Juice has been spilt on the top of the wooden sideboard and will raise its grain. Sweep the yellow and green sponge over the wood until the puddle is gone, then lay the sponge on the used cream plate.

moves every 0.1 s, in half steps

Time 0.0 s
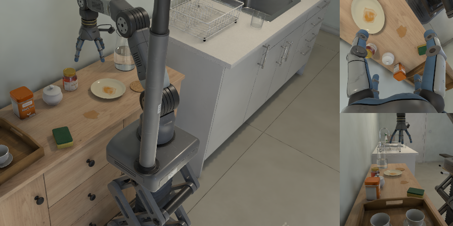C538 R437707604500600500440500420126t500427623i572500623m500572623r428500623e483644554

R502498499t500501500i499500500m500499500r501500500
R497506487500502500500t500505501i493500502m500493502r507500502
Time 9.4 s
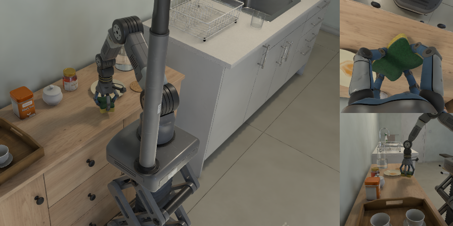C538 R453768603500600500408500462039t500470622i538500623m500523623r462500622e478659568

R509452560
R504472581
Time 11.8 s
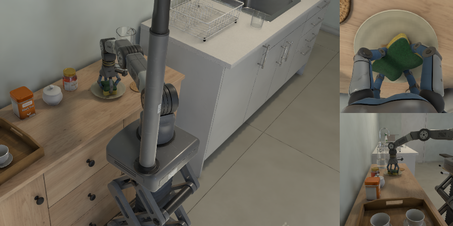C538 R451775642500600500408500461040t500470622i538500623m500523623r462500622e480696585

Rt500481503i512500502m500522503r488500502
Rt500471501i522500501m500536501r478500501
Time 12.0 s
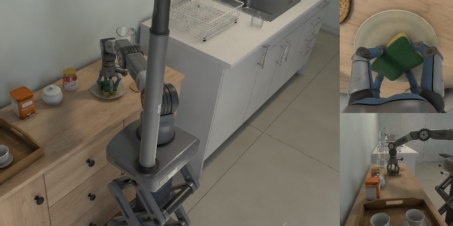C538 R451775642500600500408500461061t500459625i546500624m500534625r454500624e480696585

Rt500473498i521500499m500535498r480500499
Rt500483498i517500498m500524497r484500498
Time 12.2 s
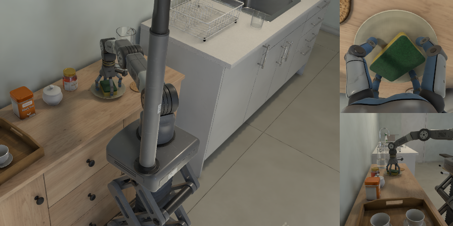C538 R451775642500600500408500461102t500441624i559500624m500556624r441500624e480696585

Rt500494499i507500499m500510498r493500499
Ri501500500r499500500
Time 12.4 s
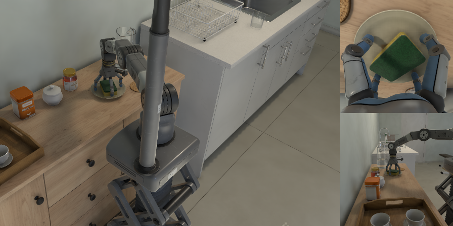C538 R451775642500600500408500461111t500438623i564500623m500562623r437500623e480696585

Ri498500500
hold
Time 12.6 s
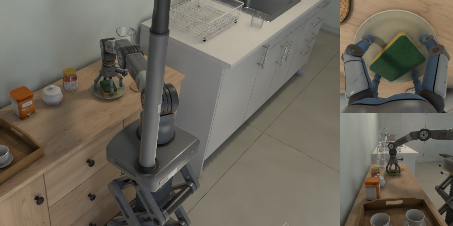C538 R451775642500600500408500461111t500438623i562500623m500562623r438500623e480696585

R502494499
R502478499
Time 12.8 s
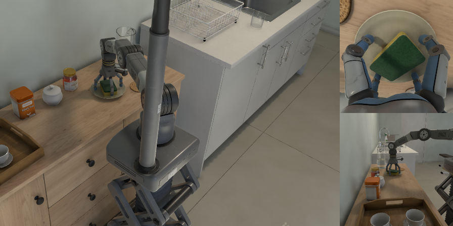C538 R451774642500600500408500461111t500438623i562500623m500562623r438500623e480695585

R500456498
R500430500
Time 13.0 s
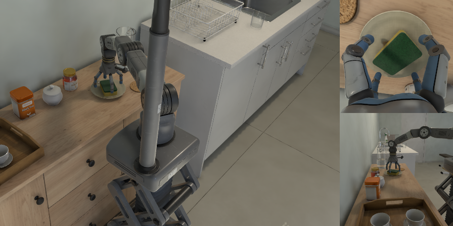C538 R450769642500600500408500461111t500438623i562500623m500562623r438500623e480692584

R502410499
R502400499
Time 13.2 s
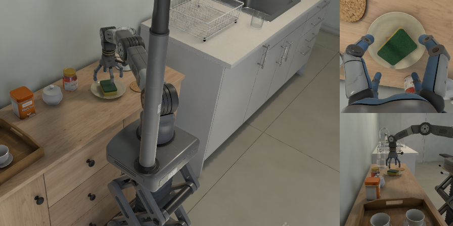C538 R451758642500600500408500461111t500438623i562500623m500562623r438500623e481685584

R502402499
R502418499
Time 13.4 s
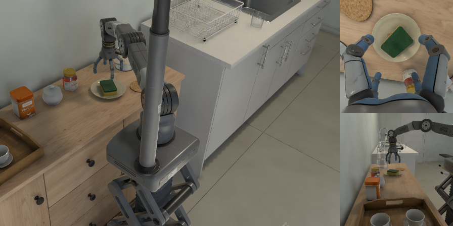C538 R451748642500600500408500461111t500438623i562500623m500562623r438500623e481680583

R502438499
R502464499
